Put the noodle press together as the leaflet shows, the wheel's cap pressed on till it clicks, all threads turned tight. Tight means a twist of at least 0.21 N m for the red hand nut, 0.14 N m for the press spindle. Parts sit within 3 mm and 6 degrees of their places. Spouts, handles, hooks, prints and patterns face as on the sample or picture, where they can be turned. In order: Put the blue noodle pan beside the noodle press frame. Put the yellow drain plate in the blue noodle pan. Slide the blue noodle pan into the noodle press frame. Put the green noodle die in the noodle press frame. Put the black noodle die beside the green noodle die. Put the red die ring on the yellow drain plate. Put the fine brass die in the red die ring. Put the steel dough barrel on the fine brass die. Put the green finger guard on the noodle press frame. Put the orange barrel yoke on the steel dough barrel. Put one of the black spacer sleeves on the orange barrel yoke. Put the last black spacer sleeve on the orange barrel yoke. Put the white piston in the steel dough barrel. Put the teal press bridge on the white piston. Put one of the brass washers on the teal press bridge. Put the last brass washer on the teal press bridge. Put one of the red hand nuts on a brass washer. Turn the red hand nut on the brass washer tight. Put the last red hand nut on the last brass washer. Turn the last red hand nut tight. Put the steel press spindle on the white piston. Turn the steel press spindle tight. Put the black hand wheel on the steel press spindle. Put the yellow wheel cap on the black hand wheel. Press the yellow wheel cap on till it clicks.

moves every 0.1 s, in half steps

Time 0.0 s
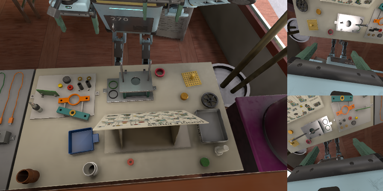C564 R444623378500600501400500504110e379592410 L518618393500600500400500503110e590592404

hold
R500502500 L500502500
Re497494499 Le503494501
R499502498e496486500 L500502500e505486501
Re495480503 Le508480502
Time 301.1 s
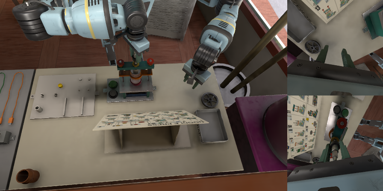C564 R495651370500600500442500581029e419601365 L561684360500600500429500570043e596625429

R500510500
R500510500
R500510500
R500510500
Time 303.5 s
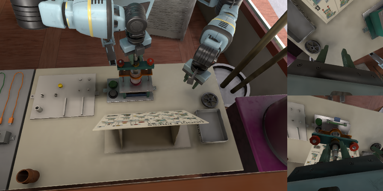C564 R495655370499600500592501539029e419592369 L561684359500600500429500570043e596625429

R500500500499598498500
R500500500500596500500
R500500500500598500500
R500500500499598498500e506470518
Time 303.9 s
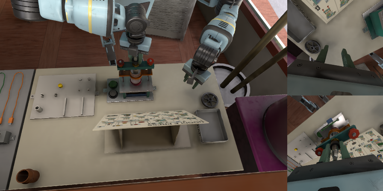C564 R495655370499600500594501466029e420587371 L561684360500600500429500570043e596625429

R500502500499598498500
R500502500499598498500
R500502500499592498500
R500500500500556500500
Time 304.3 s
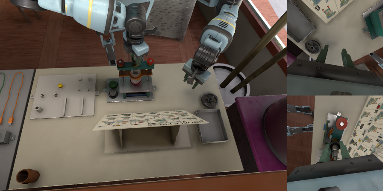C564 R495655370499600500548500412029e421581375 L561684360500600500429500570043e596625429

R500500500498520501500
hold
hold
R500502500500454500510
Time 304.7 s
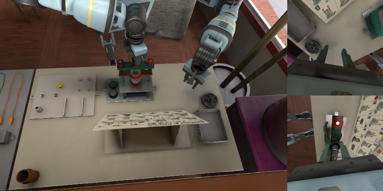C564 R495655370499600500540500408029e421581375 L561684360500600500429500570043e596625429

R502502499500408500500
R499502498500394500500e494526482
R499500498500394500500
R500498500498392501500
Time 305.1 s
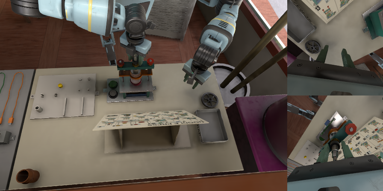C564 R495656370499600500591501459039e419586372 L561684359500600500429500570043e596624429

R500500500498394501500
R500500500500394500500
R500502500501392502500e498522489
R500500500501392502500
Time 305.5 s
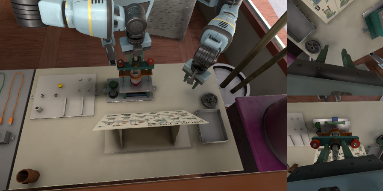C564 R495656370499600500592501538039e419592368 L561684359500600500429500570043e596625429

R502500499500392500500
R500500500500394500500
R500500500500394500500
R500500500500392500500e500518493
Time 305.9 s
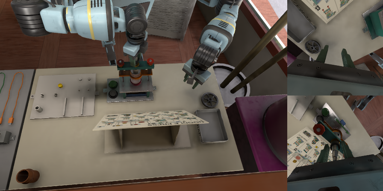C564 R495656370499600500536500593039e419598366 L561684359500600500429500570043e596625429

R500500500501392502500
R500500500501394502500
R500502500500394500500
R500500500500394500500e500514496
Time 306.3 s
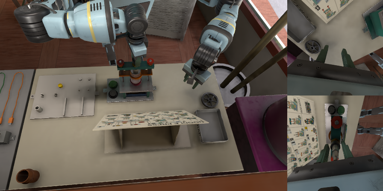C564 R495656370499600500456500590039e419603364 L561684360500600500429500570043e596625429

R500500500500394500500
R500500500500394500500
R500500500501392502500
R500500500501392502500
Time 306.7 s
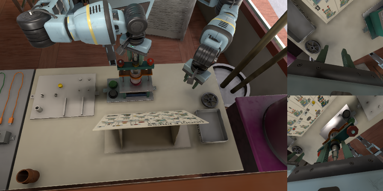C564 R495656370499600500405499530039e419607363 L561684360500600500429500570043e596625429

R500500500500392500500e501510497
R500500500500394500500
R500500500500394500500
R500500500500394500500
